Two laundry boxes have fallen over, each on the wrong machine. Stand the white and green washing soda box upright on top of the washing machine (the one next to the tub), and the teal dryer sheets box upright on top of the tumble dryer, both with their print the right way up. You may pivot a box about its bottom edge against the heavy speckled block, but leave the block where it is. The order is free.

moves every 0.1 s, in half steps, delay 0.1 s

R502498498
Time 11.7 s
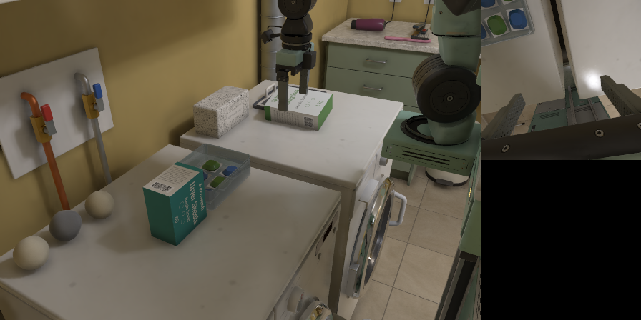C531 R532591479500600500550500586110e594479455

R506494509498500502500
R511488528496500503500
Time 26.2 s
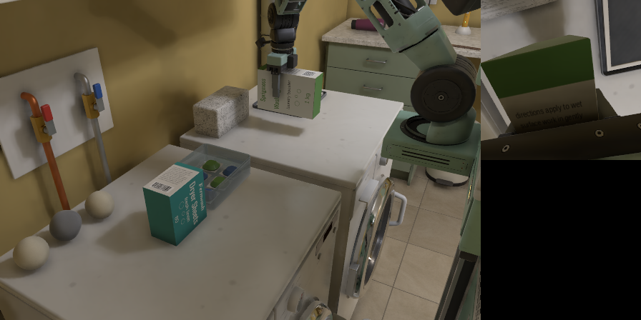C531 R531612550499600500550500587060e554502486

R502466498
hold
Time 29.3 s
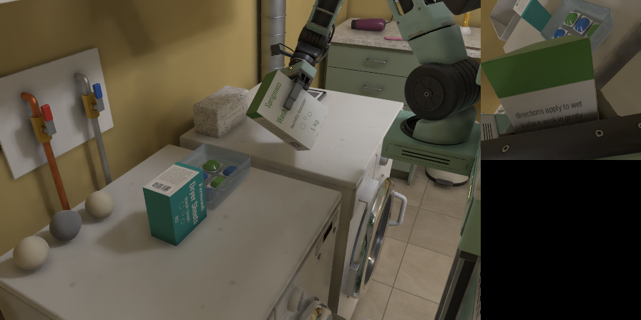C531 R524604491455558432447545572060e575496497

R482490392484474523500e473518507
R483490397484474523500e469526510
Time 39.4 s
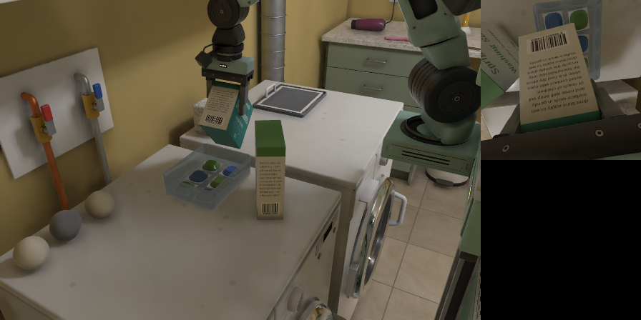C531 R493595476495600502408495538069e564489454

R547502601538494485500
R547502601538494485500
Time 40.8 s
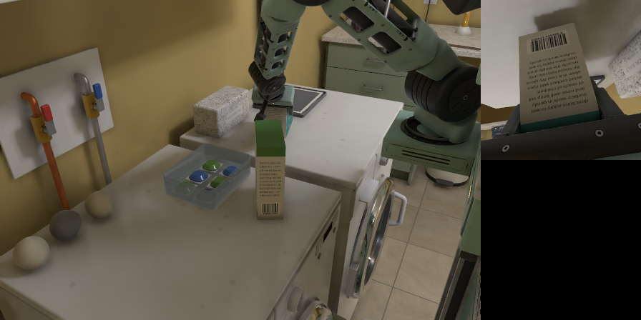C531 R528622530518571568403500526069e533514438

R504498497
hold
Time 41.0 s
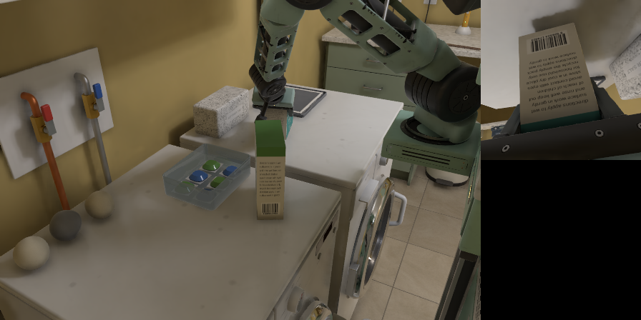C531 R528622530518571568403500526069e533514438

R502500498
R502508500
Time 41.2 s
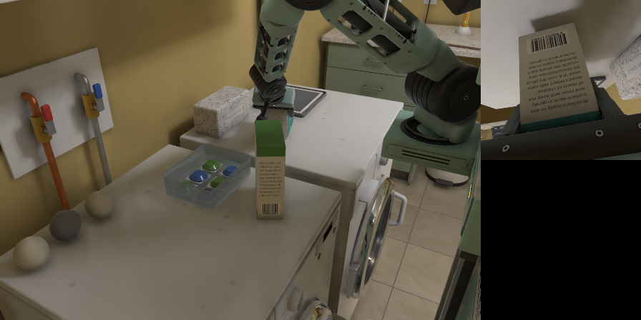C531 R528622530518571568403500526069e533514438

R502520500
R502524498502500500500
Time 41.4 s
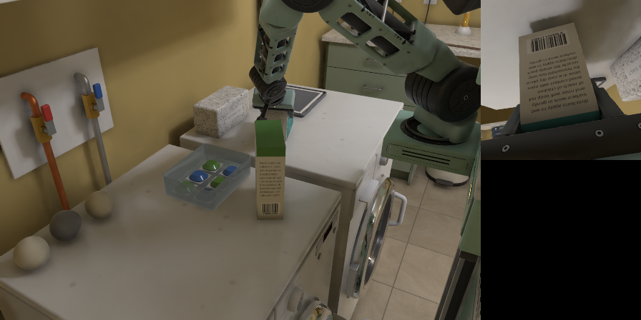C531 R528624530518571568403500526069e531517438

R502522498502500500539
R502512498
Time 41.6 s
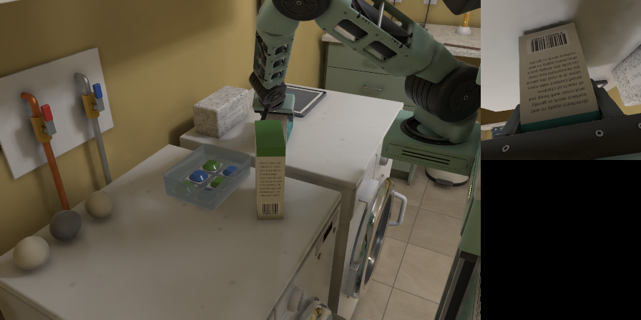C531 R528627530518571568403500526069e529520437

hold
hold
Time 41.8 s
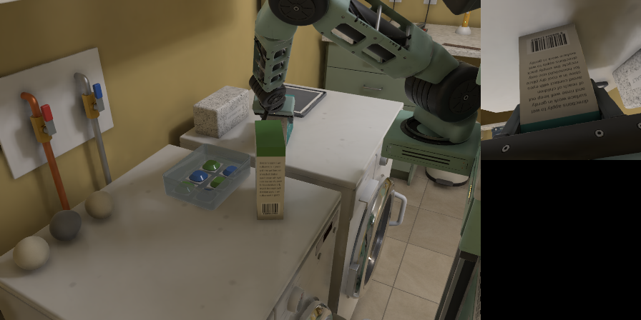C531 R528627530518571568403500526069e529520437

hold
R502498500
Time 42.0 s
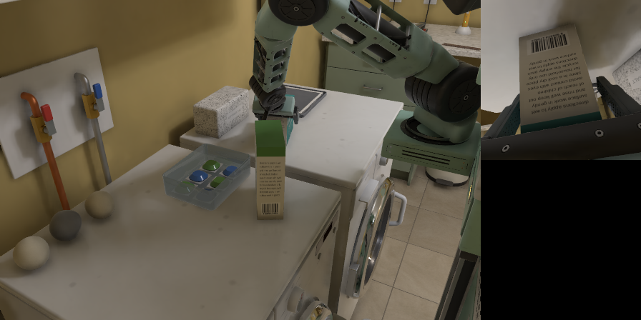C531 R528627530518571568403500526108e529521436

hold
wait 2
R497484486
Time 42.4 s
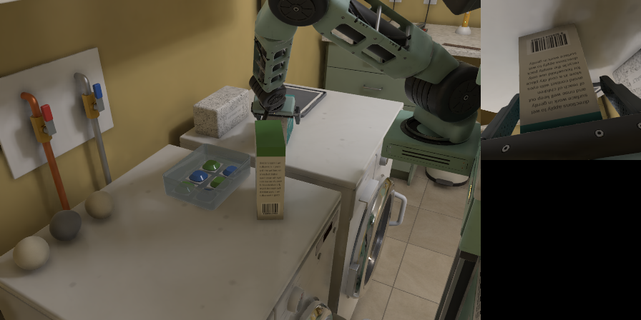C531 R528627530518571568403500526108e529521436

R493466473
R490444457
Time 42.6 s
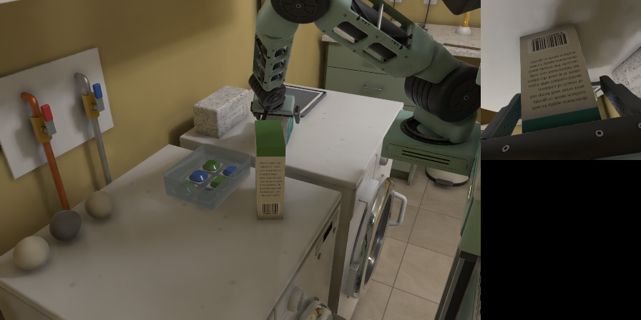C531 R528625529518571569403500526108e530519436

R488430445
R487422439
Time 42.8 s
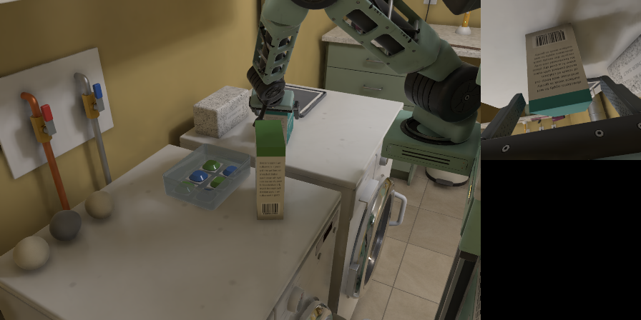C531 R526617522518571568403500526108e539509433

R485418440
R488414445
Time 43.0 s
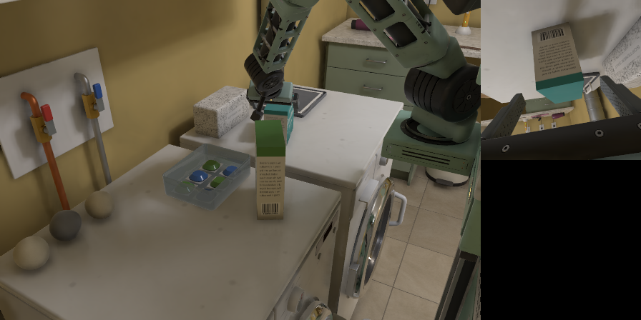C531 R524608516518571569403500526108e547501432

R490408455
R492406467
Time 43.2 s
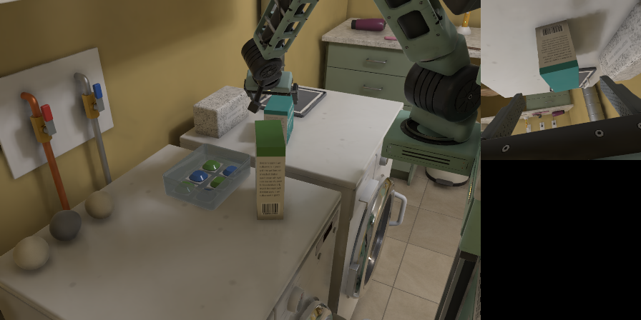C531 R523599511518571568403500526108e556495433

R494410479
R497428486
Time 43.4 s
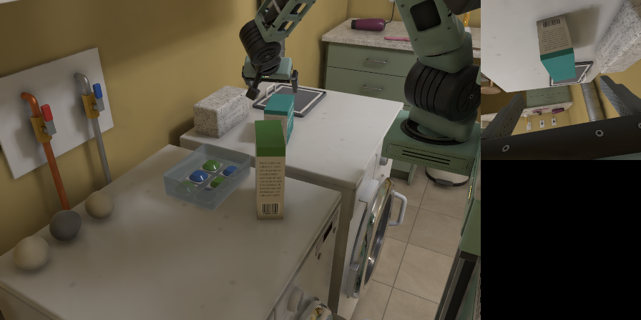C531 R522589508518571568403500526108e564489435

R499450492
R499474496
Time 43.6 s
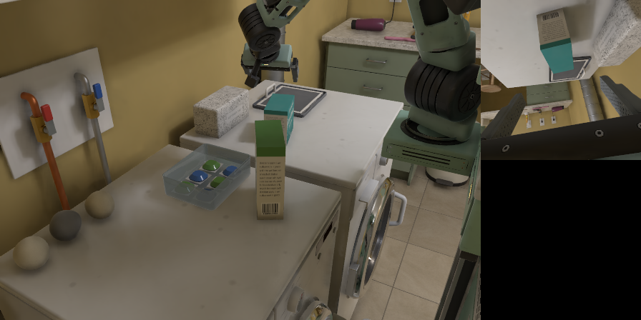C531 R522584507518571568403500526108e569487436

hold
R502498500
